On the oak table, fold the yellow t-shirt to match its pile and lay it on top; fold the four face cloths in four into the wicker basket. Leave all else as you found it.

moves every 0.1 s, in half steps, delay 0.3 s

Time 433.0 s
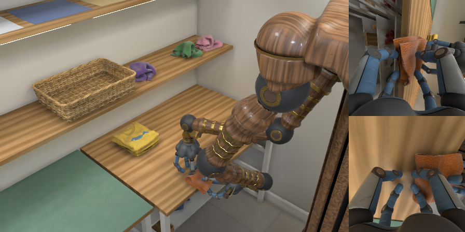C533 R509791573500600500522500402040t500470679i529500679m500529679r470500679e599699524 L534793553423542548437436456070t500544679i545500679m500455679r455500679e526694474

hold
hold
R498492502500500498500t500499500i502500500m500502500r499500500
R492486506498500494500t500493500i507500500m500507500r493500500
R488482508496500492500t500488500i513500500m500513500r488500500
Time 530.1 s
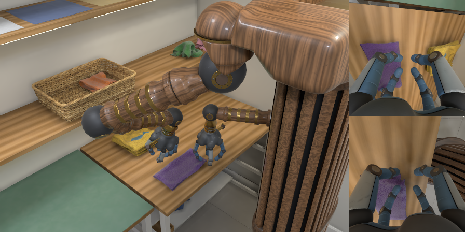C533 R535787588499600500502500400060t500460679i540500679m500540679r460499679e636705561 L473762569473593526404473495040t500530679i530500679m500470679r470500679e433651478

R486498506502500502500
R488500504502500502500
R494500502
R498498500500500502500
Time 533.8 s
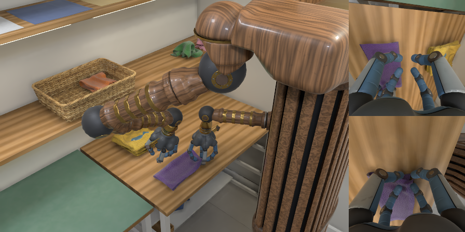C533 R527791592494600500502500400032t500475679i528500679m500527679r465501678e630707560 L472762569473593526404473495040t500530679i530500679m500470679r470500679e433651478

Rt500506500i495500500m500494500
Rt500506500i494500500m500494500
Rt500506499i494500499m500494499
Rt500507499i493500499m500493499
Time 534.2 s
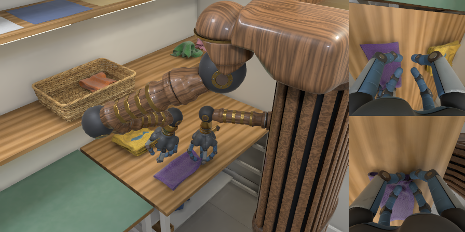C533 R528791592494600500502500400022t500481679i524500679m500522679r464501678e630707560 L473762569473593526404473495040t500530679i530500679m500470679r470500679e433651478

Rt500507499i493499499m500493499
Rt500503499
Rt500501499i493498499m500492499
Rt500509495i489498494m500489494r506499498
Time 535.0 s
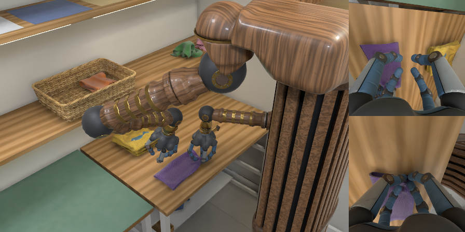C533 R528791592494600500502500400007t500487680i517500680m499514681r464501678e630707560 L473762569473593526404473495040t500530679i530500679m500470679r470500679e433651478

hold
hold
hold
hold
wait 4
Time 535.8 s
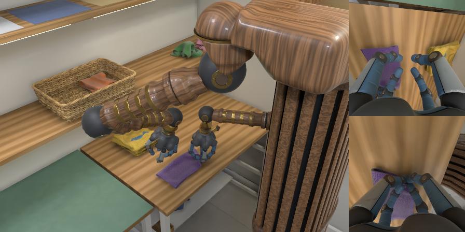C533 R528792592495600500502500400002t500491678i509499676m496513679r478498672e630707559 L472762569473593526404473495040t500530679i530500679m500470679r470500679e433651478

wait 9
R502498498506500504500 L504500508498500498500
R502492498510500506500 L506500516494500494500
R504488496514500510500 L508500522492500492500
R502488496516502512500 L510500526492500492500
R504486496518502514500 L514500528492500490500
R502486496518500516500 L514500530490500490500
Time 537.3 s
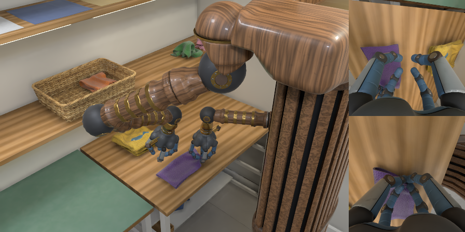C533 R528791592492600505502505400002t500491678i509499676m496513679r478498672e632706560 L473762571476594523403476495040t500530679i530500679m500470679r470500679e433651480

R504488496520500518500 L514502534490500490500
R504488496522500520500 L514504536490500488500
R504490496522500520500 L516504536490500488500
R504494496520500520500 L518504536490500488500
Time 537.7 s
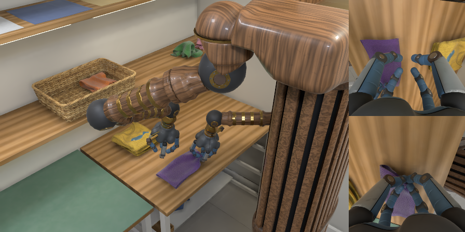C533 R528788592481596519500519402002t500491679i509499676m496513679r478498672e642703563 L476763578482597516402483497040t500530679i530500679m500470679r470500679e435650488

R502496494520500522500 L522506536490500488500
R502498494520500522500 L524508538490500488500
R504500496520500520500 L528510536490500488500
R504500496518500520500 L532512534490500488500e532506550
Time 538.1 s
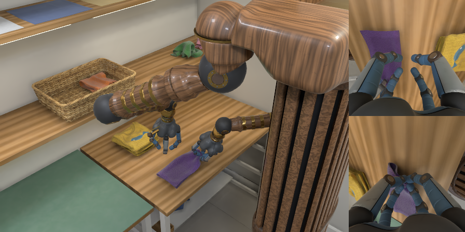C533 R528786592467588534496535406002t500491679i509499676m496512679r479498672e651700565 L480764586491599508400492498040t500530679i530500679m500470679r470500679e438651497

R504500496516500520500 L534514534490500490500
R504500496516498518500 L534514534490500490500
R502500498514498514500e510496494 L536514530490500490500
R502500496510500512500 L536514530492500490500
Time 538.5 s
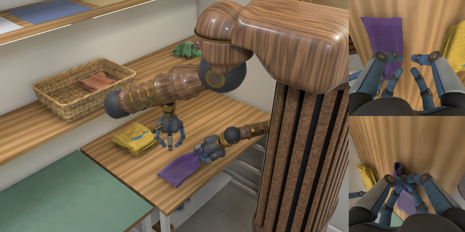C533 R528785592455577546489546412002t500491679i509499675m496512678r479498672e657698563 L487767594501600499400501498040t500530679i530500679m500470679r470500679e445652507

R502500496506500508500 L536516528494500490500
L534516524494500492500
L534516522494500494500
R500500498 L532514522494500494500
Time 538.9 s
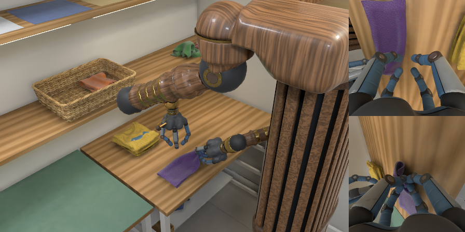C533 R528785592447567552485552416002t500491679i509499675m495512678r479498672e660697561 L495771601509599491400508498040t500530679i530500679m500470679r470500679e454655518

L530512520496500494500
L528512518496500494500
L524510514496500496500
L520508510498500496500
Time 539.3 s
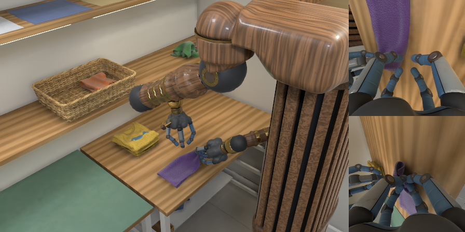C533 R528786592447567552485553416002t500491679i509499675m495512678r479498672e661697561 L502774607514598486401514497040t500530679i530500679m500470679r470500679e465658526

L512504506
L502500500500500500500e508494510
hold
hold
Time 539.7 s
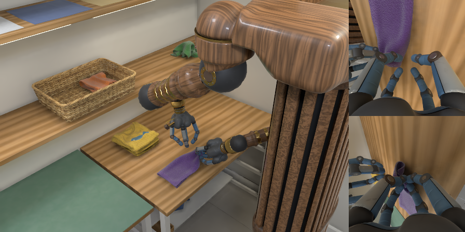C533 R528786592447567552485553416002t500491679i509499675m495512678r479498672e661697561 L508777610518597483402517497040t500530679i530500679m500470679r470500679e473660531

hold
hold
R500498498
R498498498 L498498496
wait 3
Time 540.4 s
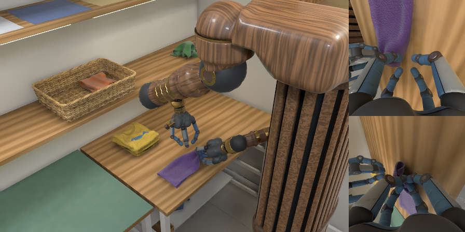C533 R528786592447567552485553416002t500491679i509499675m495512678r479498672e661697561 L508777610517597483402517497040t500530679i530500679m500470679r470500679e473659532

R500498498498500498500 L504500498500504498500
R500500498494500494500 L508502496498506498500
R502502498492500492500 L510506496496508498500
R502502496492500492500 L512508498496510496500
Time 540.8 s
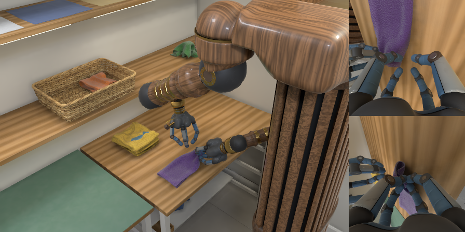C533 R527785592447567552485553416002t500491679i509499675m495512678r479498672e660697561 L507777610517597483402517497040t500530679i530500679m500470679r470500679e473659532

R500500496492500490500 L512508498496510496500
R500500498490500490500 L512508496496510496500
R500502496490500490500 L512508496496510496500
R500502496490500490500 L512508496496510496500
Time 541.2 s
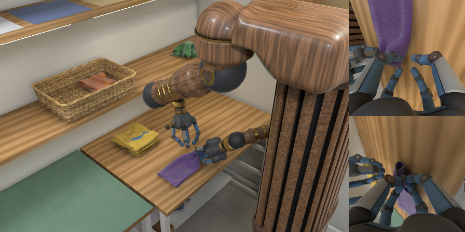C533 R528786592450572548488549414002t500491679i509499675m495512678r479498672e660697562 L509778610519596479402520503040t500530679i530500679m500470679r470500679e478660535

R498500496492500492500 L510506496496510496500
R500500496494500494500 L510504496496508498500
hold
R500498498500500498500
